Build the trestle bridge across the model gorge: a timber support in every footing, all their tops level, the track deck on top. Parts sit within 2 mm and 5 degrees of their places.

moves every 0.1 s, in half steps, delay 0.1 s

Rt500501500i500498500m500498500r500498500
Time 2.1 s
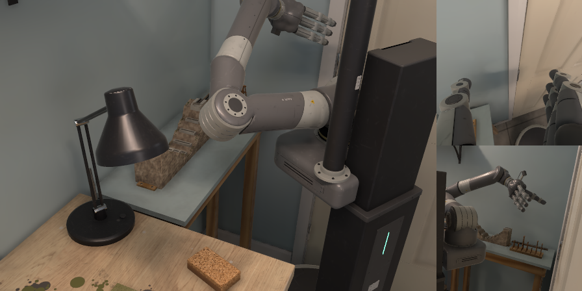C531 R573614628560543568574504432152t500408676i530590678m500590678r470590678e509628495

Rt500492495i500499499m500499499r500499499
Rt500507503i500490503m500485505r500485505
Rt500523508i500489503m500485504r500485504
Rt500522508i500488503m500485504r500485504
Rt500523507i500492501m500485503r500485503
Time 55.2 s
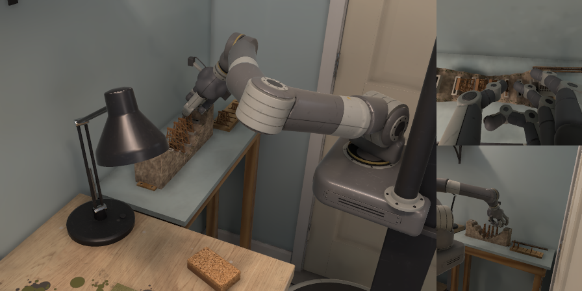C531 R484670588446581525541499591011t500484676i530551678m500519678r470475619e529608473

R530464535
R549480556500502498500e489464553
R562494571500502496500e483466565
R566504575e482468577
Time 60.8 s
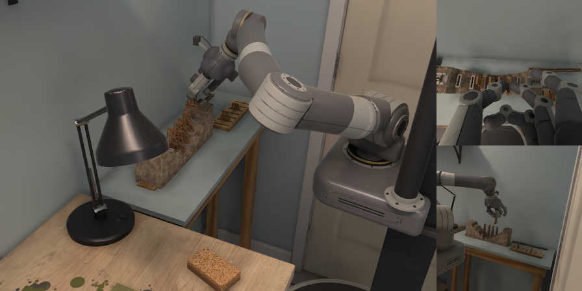C531 R485654578446580527543498590001t500485676i530551678m500509677r470475619e537608462

R446500417e531548442
R446502421e529546450
R452510428e526546459
R461520440e520546467
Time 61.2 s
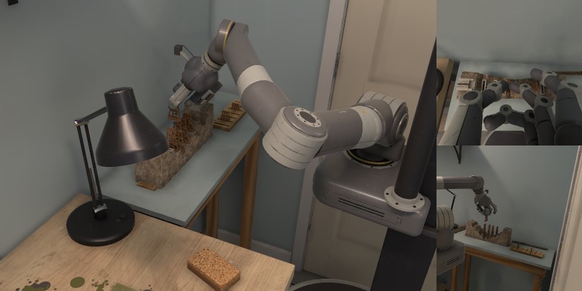C531 R473655560446579528543498590001t500485676i530551678m500509677r470475619e543619450

R474538459e511548477
R487554479
R496558492
R500552498
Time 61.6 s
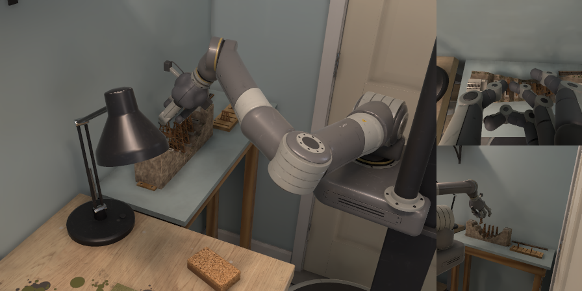C531 R469665554446579527543498590001t500485676i530551678m500509677r470475619e545630446

R500536500
R500522500
R500512500
R500508500
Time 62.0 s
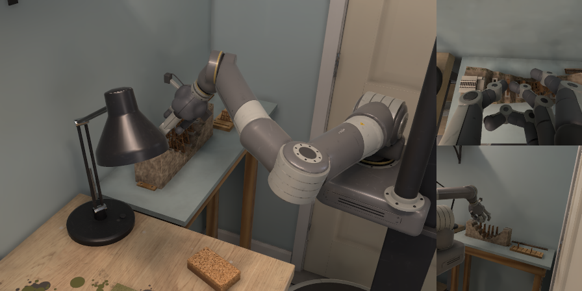C531 R469671554445579527543498590001t500485676i530551678m500509677r470475619e545633446

hold
hold
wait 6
R502502500
R502504502
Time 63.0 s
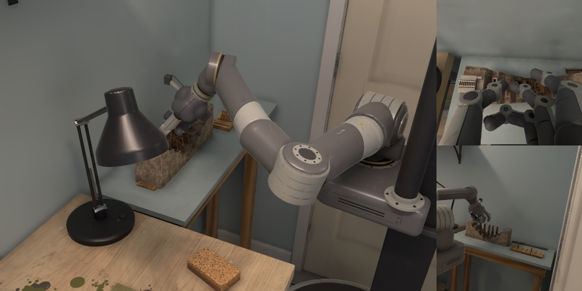C531 R469672554445579527543498590001t500485676i530551678m500509677r470475619e545634446

R500504502
R500504500
R500504500
R502504500
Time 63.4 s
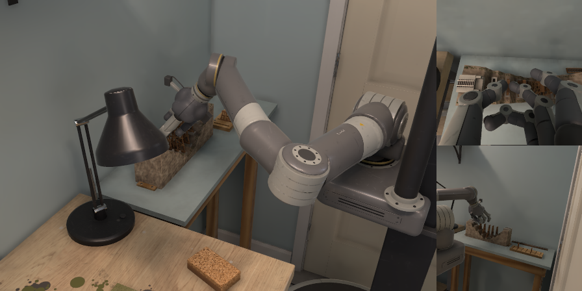C531 R469673554445579527543498590001t500485676i530551678m500509677r470475619e545634446

R502504500
hold
R502502498
R502504500498500502500
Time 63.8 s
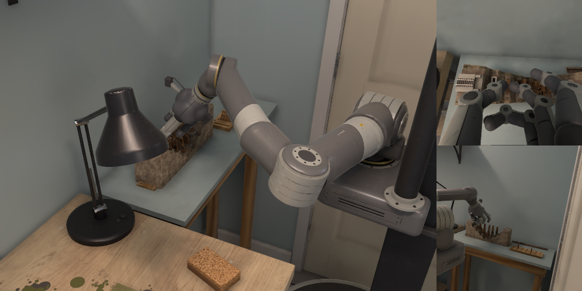C531 R469673554445579527543498590001t500485676i530551678m500509677r470475619e545635445

R502504500
R500504500498502498500
R496502500498502496500
R494502502498500494500
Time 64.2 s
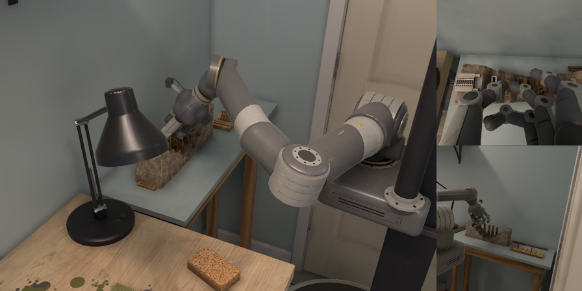C531 R469674554446580526543499590001t500485676i530551678m500509677r470475619e545634446

R494502500498500492500
R496502500498500494500
hold
hold
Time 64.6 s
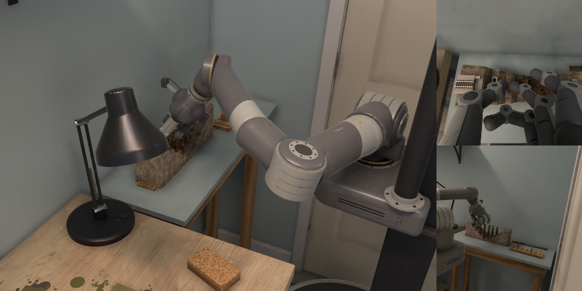C531 R468675554449582525543499590001t500485676i530551678m500509677r470475619e543632447

hold
Rt500489499m500499500
Rt500491498
Rt500492497m500501500
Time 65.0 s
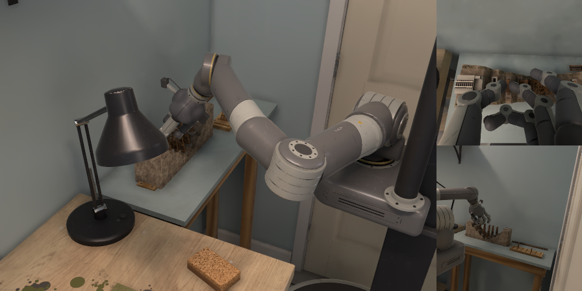C531 R468675554449582525543499590006t500479675i530551678m500509677r470475619e543632447

Rt500493499
Rt500498501
Rt500501502
Rm500499500
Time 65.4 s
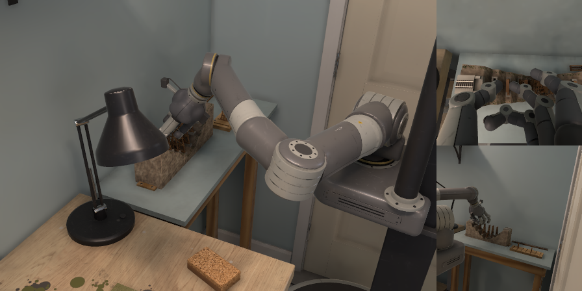C531 R468675554449582525543499590011t500475675i530551678m500510677r470475619e543632447

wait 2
Rm500499500
Rm500498500
hold
R500498500
R500486500m500498499e498498502
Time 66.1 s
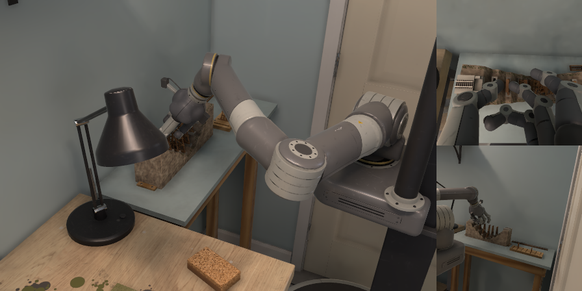C531 R468675554449582525543499590008t500477676i530551678m500509677r470475619e543632447

R500472502
R505464516m500499498
R510462536m500501500
R515474561m500503502
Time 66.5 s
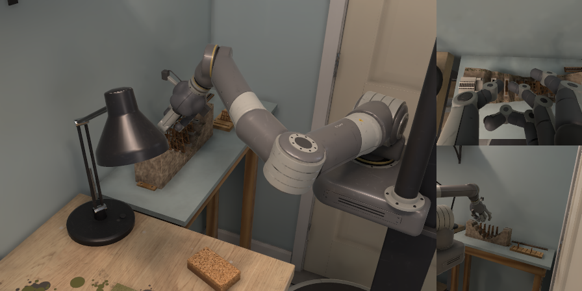C531 R469667558449582525543499590007t500477676i530551678m500507676r470475619e541626450

R522486583502500502500
R525494595502500504500e453472562
R527500599502500504500e451476569
R527502601504500504500e454478572
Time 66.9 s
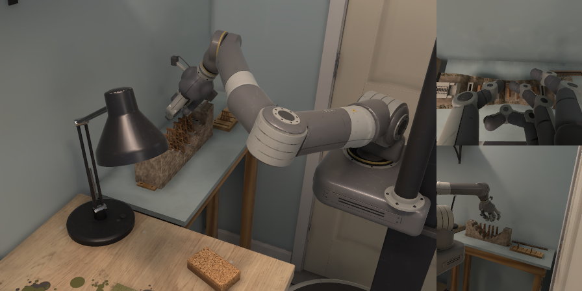C531 R475666578447581526543499590010t500477676i530551678m500510678r470475619e532619464

R527500599504500504500
R529502599504502504500
R529502599504502506500
R529502599504500506500e466484586
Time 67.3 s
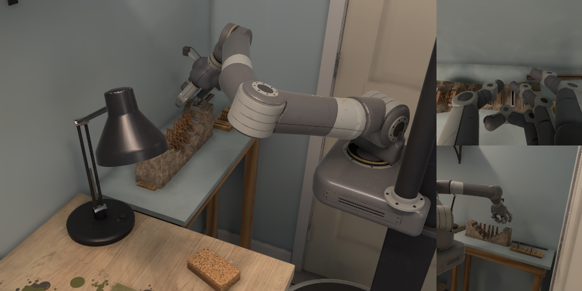C531 R481666600445579528543498590010t500477676i530551678m500510678r470475619e523613482

R527500599504500504500e471488590
R525500599e477484593
R527500597502500502500e481488597
R529500599e485492597
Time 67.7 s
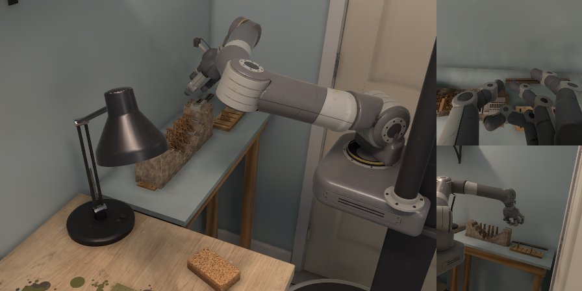C531 R487666622443577529543497590010t500477676i530551678m500510678r470475619e518609503

R529502599e491492599
R527506599e495498598
R527512597e499506598
R525520593e503512594
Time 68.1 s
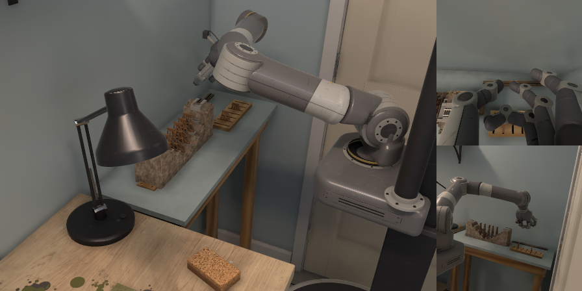C531 R493668644443577529543497590010t500477676i530551678m500510678r470475619e517609526

R524528587e504518586
R520536571e504524570
R515540553e503528552
R508538532
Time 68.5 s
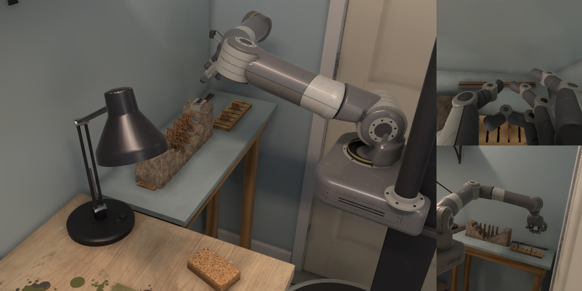C531 R498675660443577529543497590010t500477676i530551678m500510678r470475619e518613543

R505536516
R502526506
R500518502
R500512500
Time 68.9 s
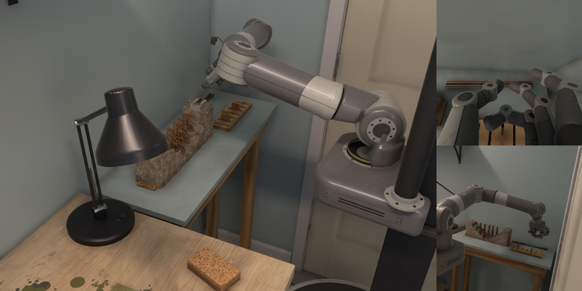C531 R498681662443577530543497590010t500477676i530551678m500510678r470475619e518616546

R500506500
R500502500
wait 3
Rt500504501i500498501m500500501r500499504
Rt500519502i500490506m500495501r500498525
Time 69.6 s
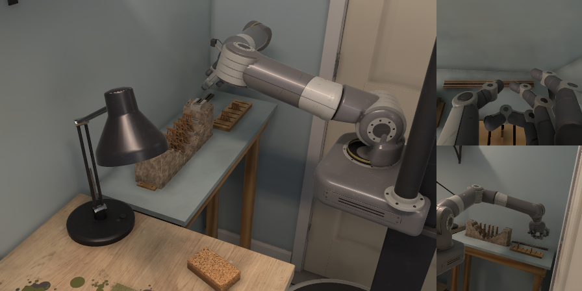C531 R498682663443577530543497590009t500477676i530551678m500510678r470475620e518617546

Rt500544496i500476510m500499507r500512552
Rt500562484i500468509m500500509r500527556
Rt500555480i500469504m500501507r500532540
Rt500542478m500492501r500521517
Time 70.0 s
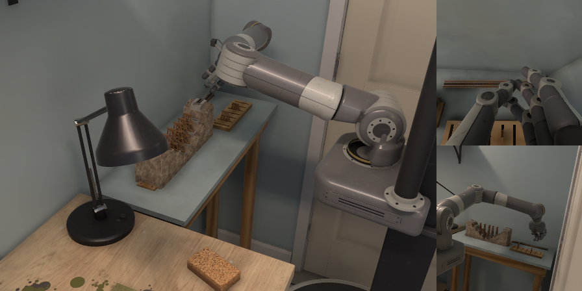C531 R498682663443577530543497590000t500516678i530523689m500531691r470498682e518617546

Rt500528481m500482498
Rt500515489i500494499m500487499r500501500
Rt500506494i500493491m500473489r500497491
Rt500492499i500494472m500472470r500500472
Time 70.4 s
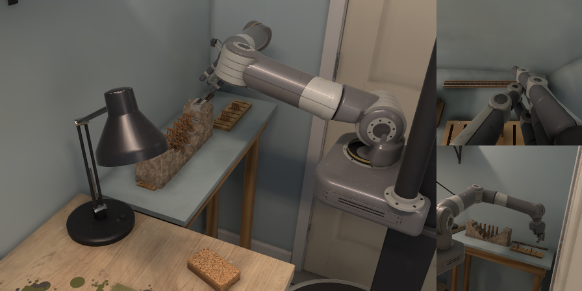C531 R498682663443577530543497590000t500520675i530509687m500535691r470503684e518617546

Rt500482499i500501453m500480449r500508454
Rt500478500i500511455m500484449r500513461
Ri500511476m500483459r500512478
Rt500489501r500507494
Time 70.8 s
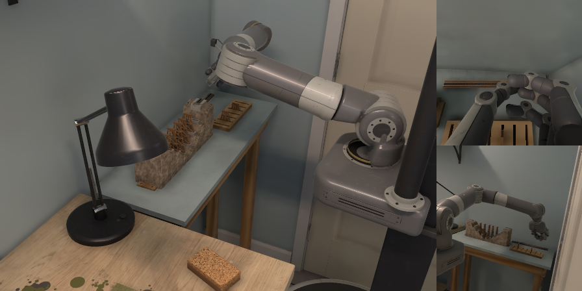C531 R498682663443577530543497590000t500503674i530511636m500518640r470510638e518617546

Rt500494500i500504496m500500494r500505496
Rt500497500m500499497r500503496
R498506502t500498502
R492518504m500498499
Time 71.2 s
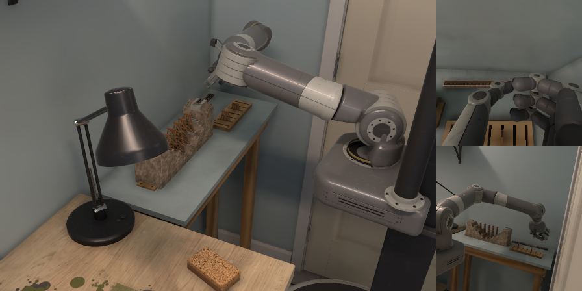C531 R498683663443577530543497590000t500498674i530514632m500517634r470514633e518617546

R486532507t500501501e494530504
R480546509
R480550509t500501501m500499499
R482544509
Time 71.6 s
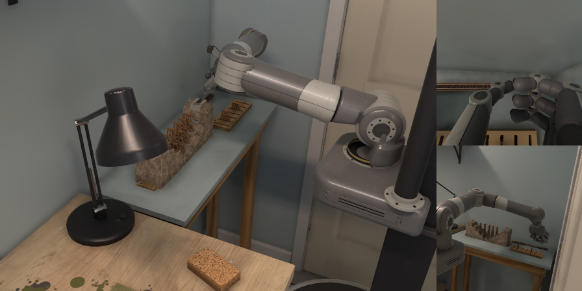C531 R494692665443577529543497590000t500498675i530514632m500516633r470514633e517624548

R488532505t500501500
R494524502t500502500m500499500
R498518500
R500514500m500499500
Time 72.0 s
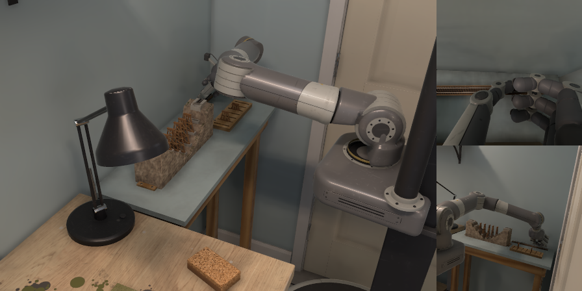C531 R492698665443577530543497590000t500500676i530514632m500515633r470514633e517627549

R506508498
R514504495
R520500491e498502494
R521500489
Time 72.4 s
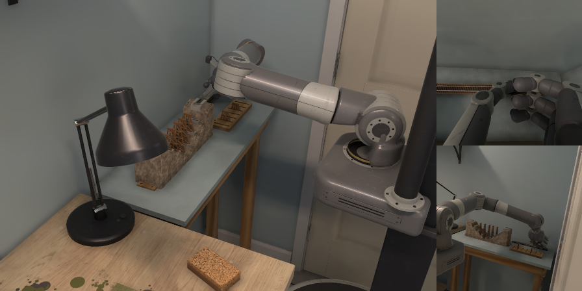C531 R495699664443577530543497590000t500500676i530514632m500514632r470514633e516628548

R523500489
R524500491t500499501
R522500491
R520500491
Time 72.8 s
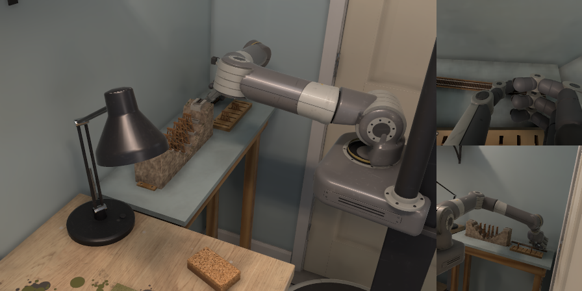C531 R500699662443576530543497590000t500500676i530514632m500514632r470514633e516626547

R514494493
R508484498
R502466494e499486488
R499450486
